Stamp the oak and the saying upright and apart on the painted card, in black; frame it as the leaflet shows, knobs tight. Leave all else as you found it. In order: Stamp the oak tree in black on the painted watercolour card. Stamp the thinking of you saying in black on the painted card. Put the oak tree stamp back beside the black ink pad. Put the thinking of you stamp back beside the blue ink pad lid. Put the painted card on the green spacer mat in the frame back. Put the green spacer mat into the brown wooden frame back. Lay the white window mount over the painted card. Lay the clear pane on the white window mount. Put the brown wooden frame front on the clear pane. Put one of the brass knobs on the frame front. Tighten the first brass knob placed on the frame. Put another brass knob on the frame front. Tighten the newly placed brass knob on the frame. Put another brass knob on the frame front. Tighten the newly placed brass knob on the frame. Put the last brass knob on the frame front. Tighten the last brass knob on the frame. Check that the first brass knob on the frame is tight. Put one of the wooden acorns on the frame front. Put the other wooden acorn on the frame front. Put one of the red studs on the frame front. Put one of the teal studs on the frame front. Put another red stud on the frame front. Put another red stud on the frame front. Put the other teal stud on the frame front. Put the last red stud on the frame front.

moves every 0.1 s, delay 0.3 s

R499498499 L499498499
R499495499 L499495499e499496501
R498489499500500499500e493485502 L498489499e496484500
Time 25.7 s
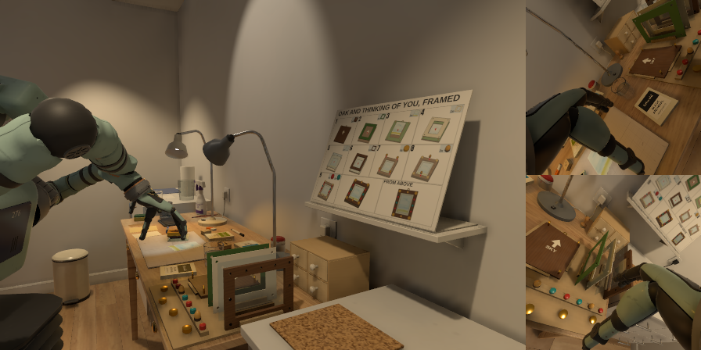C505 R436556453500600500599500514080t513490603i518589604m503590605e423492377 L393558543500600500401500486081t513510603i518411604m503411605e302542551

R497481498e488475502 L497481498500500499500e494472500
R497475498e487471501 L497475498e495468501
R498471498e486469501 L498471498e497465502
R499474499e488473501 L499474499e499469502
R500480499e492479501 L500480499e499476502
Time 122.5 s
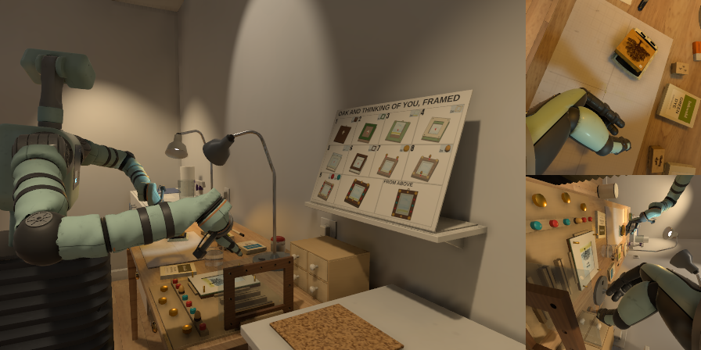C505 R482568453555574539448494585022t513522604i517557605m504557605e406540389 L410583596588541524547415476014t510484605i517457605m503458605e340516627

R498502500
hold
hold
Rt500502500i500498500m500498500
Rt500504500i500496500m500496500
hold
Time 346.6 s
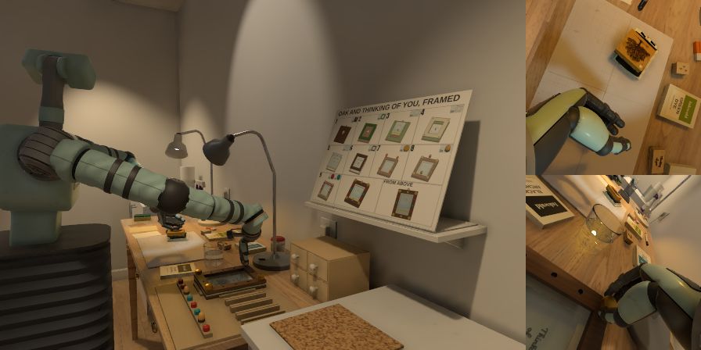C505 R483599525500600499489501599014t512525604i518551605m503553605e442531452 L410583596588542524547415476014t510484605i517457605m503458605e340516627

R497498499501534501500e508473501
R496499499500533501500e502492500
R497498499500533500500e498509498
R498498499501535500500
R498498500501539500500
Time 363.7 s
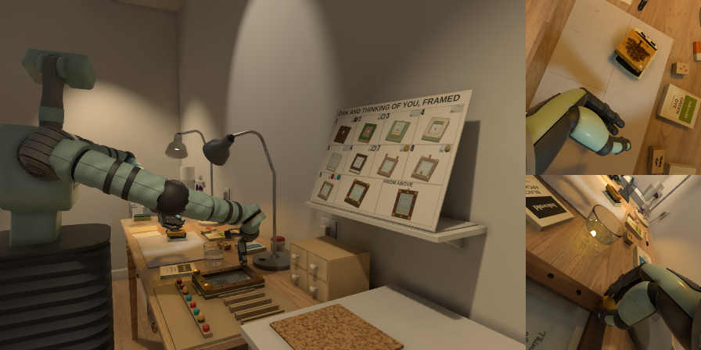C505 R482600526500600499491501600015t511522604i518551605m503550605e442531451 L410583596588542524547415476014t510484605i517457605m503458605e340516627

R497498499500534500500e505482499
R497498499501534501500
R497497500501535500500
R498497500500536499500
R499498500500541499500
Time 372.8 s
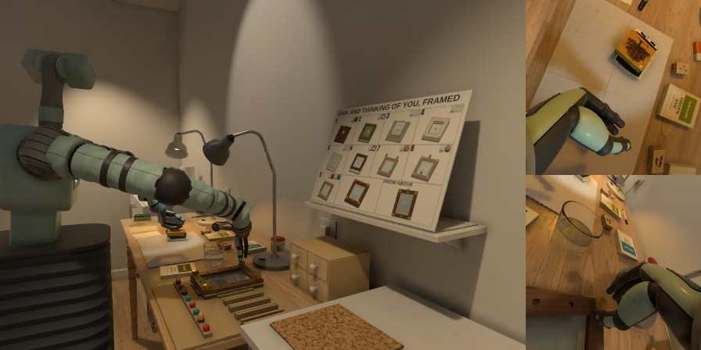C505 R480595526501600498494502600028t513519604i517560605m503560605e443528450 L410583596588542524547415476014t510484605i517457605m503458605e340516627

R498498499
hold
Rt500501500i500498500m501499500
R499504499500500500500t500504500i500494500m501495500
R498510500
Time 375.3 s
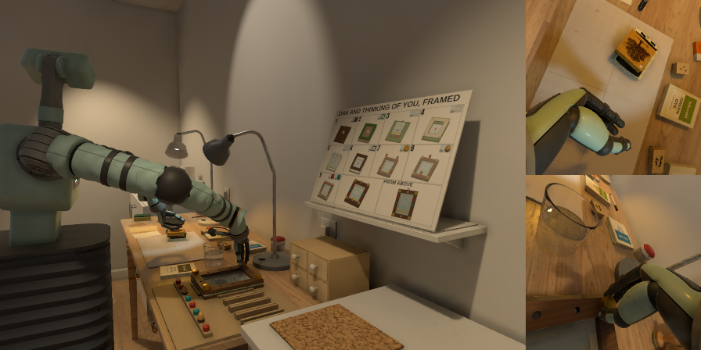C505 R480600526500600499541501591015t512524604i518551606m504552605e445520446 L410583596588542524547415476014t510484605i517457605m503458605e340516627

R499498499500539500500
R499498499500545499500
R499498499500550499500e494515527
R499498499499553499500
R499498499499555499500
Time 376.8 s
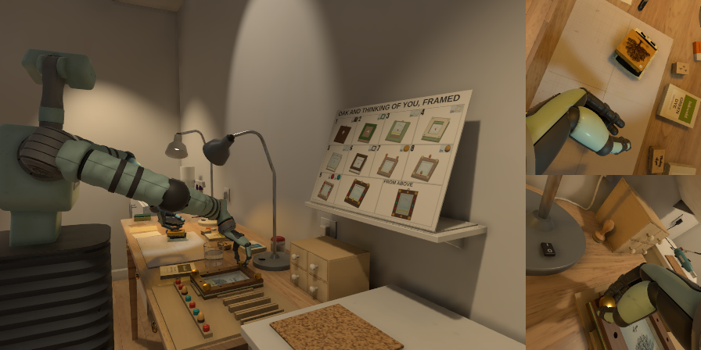C505 R481600526500600500584500447014t514524604i518551606m504551605e437533471 L410583596588542524547415476014t510484605i517457605m503458605e340516627

R499494499500498500500t500498500i500501500m500502500
R499490498500490500500t500498500i500501500m500502500
R499487497500480500500t500498500i500502500m500502500
R499490498500465500500t500495500i500508499m500506500
R499494499500451500500t499497500i500507499e512488460
R499497499500445501500t499499500i500505499e510486459
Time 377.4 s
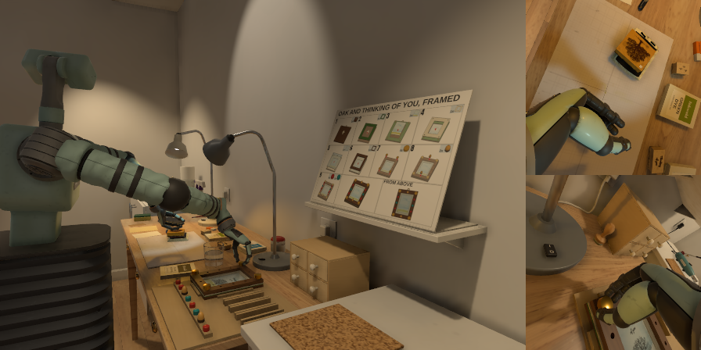C505 R481597526500600500590500456020t514521605i518554606m504554605e439531465 L410583597588542524547415477014t510484605i517457605m503458605e340516627

R499498499500445501500i500501500
R499498499501445501500
R498498499501447501500e505480483
R499498499501454501500
R501497498501462501500
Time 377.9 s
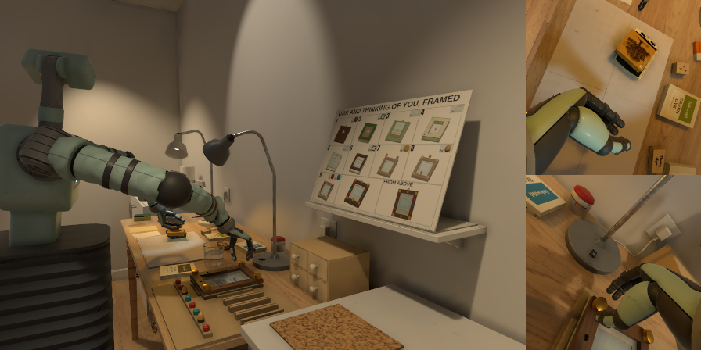C505 R480595526500600498588501548029t513518605i518561605m504560606e444524445 L410583596588542524547415476014t510484605i517457605m503458605e340516627

R502497499501465500500
R501497500501463500500e493527503
R499498500501458501500
R499499498501452501500
R499499499501450500500
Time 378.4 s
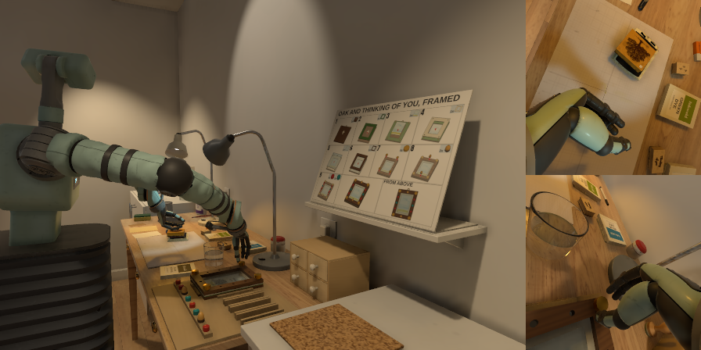C505 R480595526501600498526502597029t513519605i518560606m504560606e444522444 L410583596588542524547415476014t510484605i517457605m503458605e340516627

R498499500501467500500
R497498501500488500500
hold
hold
R499505498499500500500t500503500i500497500m500497500
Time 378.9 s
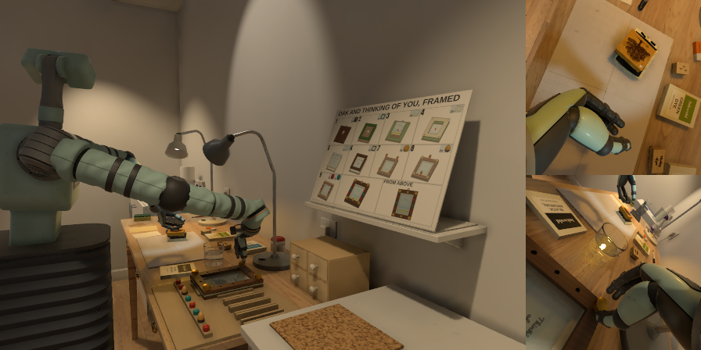C505 R480595526500600501454499589029t513519605i518560606m504560606e441530461 L410583597588542524547415477014t510484605i517457605m503458605e340516627

R499512499t500506500i500494500m500494500
R498510501i500494500
R498504500t500505500i500494500m500494500
R498500499t499500500i500494500m500494500
R498499499i500497500m500494500
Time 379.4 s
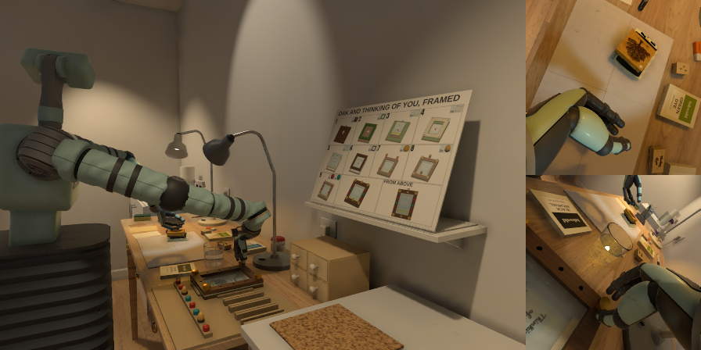C505 R480599526500600500454500589022t513522605i518557606m504556606e439531465 L410583596588542524547415476014t510484605i517457605m503458605e340516627

Rt500505499i500497499m500499499
Rt501512497i499494498m500498498
Rt502518494i499490496m500497497
Rt502519494i499489496m500495498
Ri499488496
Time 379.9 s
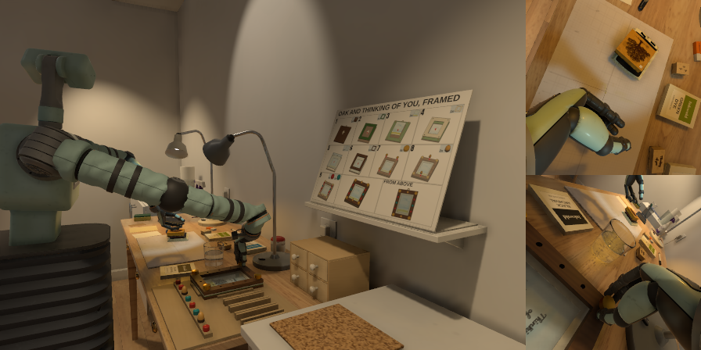C505 R480600526500600499454500589017t513522605i518553606m504552606e439531466 L410583596588542524547415476014t510484605i517457605m503458605e340516627

R498497499500503499500
R499498499500516499500
R500498499500529500500e508498461
R499498499500535500500
R499498499500537500500
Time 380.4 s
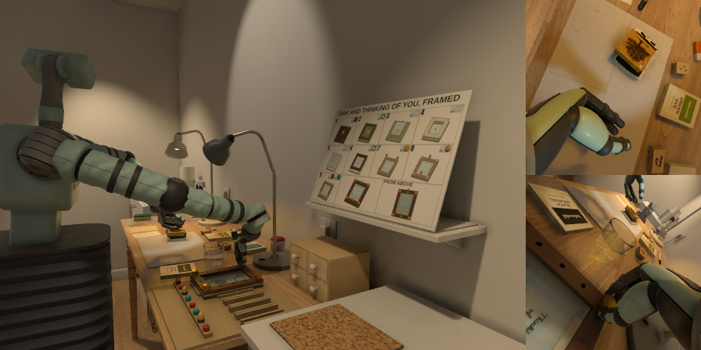C505 R480600526501600499459501591015t512524604i517552606m503551605e440532459 L410583596588542524547415476014t510484605i517457605m503458605e340516627

R499498499501537499500
R499498499501536499500
R498498498500534500500e505483498
R498498499500533500500
R499498499500534500500
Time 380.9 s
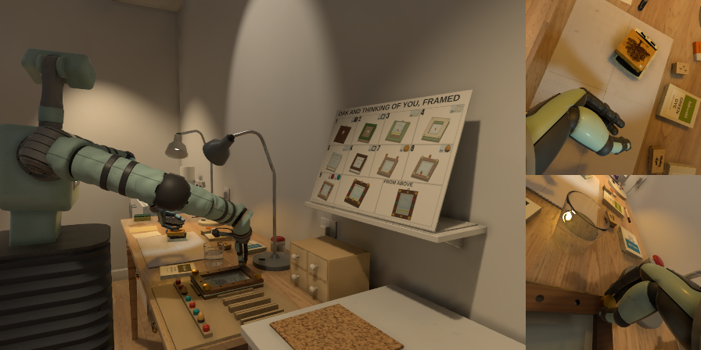C505 R480600526501600498525501597015t512524604i517552606m503552605e445522446 L410583596588542524547415476014t510484605i517457605m503458605e340516627

R500498499500536499500
R500498499500541498500
R500498499500547499500
R500498499500552499500
R500498499499554499500e490515541
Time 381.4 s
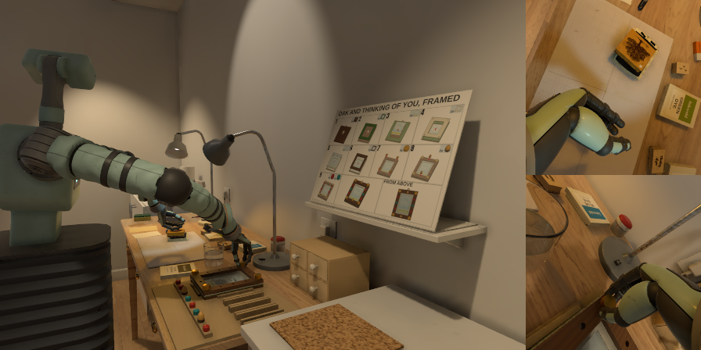C505 R480600526499600499580501560015t511525604i517553606m503552605e443527447 L410583596588542524547415476014t510484605i517457605m503458605e340516627

R500498499499554499500
R500498499499552499500
R499498499498535499500
R498498499498514499500t504517495
hold
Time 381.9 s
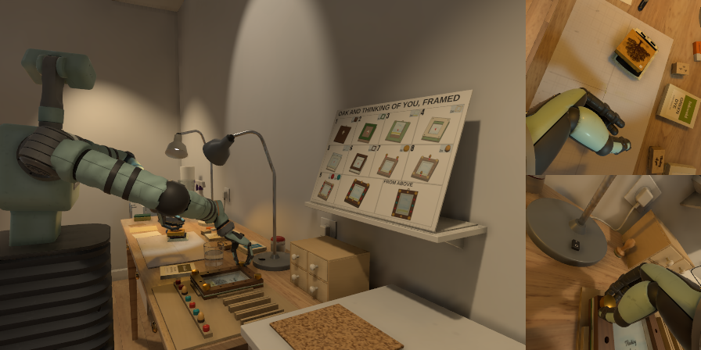C505 R481600526500600501594501466015t512525604i517553606m503552605e437535467 L410583596588542524547415476014t510484605i517457605m503458605e340516627

hold
hold
hold
hold
R500497499
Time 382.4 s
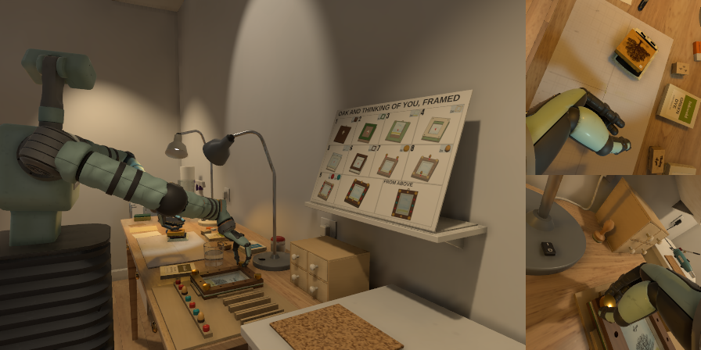C505 R481600526500600499584499446015t513525605i517553606m503552605e435535471 L410583596588542524547415476014t510484605i517457605m503458605e340516627

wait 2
Rt502514496i500489496
R499496499t501506499i500495499m500498500
Rt500499500i500501500m500501500
R500494499500499500500t500499500
R500490498500490500500t500499500i500502500m500502500
R499487498500479500500t500499500i500502500m500502500e511491478
R499490498500465501500t500496500i500505500m500505500e514488467
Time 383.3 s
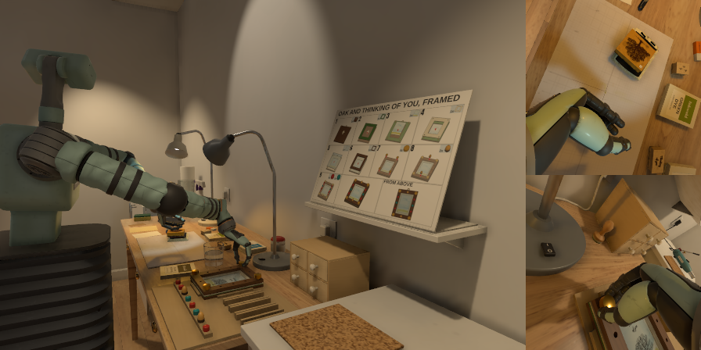C505 R481599526500600499585499447017t513523605i518554606m503553606e436535471 L410583596588542524547415476014t510484605i517457605m503458605e340516627

R500494498500452501500i500506499m500506499e513488458
R499497498500446501500e510488457
R499498499500444501500i500502500
R499499499501444501500
R498499498501445502500
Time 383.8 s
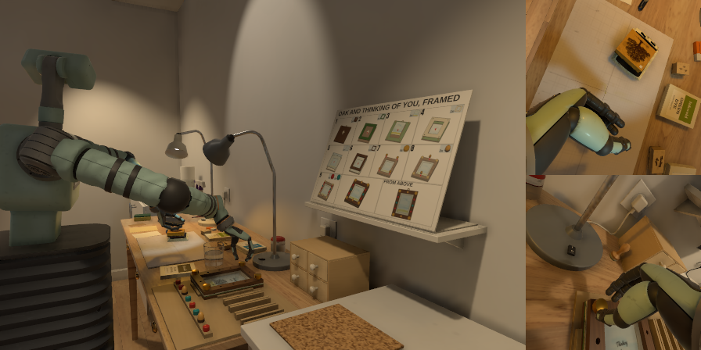C505 R481595526500600499600500506027t513519605i517559605m503558605e442529452 L410583596588542524547415476014t510484605i517457605m503458605e340516627

R499498498501452502500
R501497499501460501500
R501497500501461500500
R500498500501459500500e493524510
R499499499501456501500
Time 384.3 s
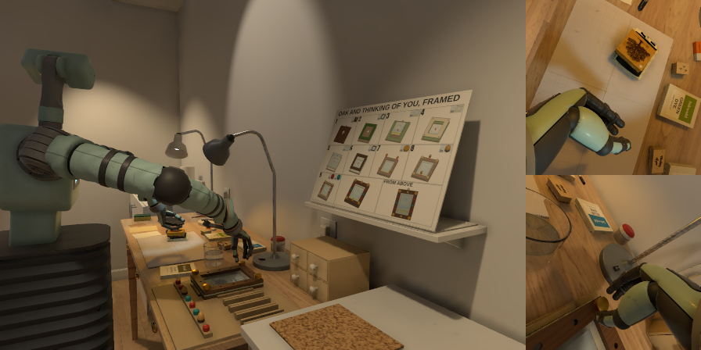C505 R480595525500600498549502587029t513518605i517560606m503560605e445521443 L410583596588542524547415476014t510484605i517457605m503458605e340516627

R499499499500452501500
R498498500501454501500
R497498500501473501500
hold
R498498499499499499500
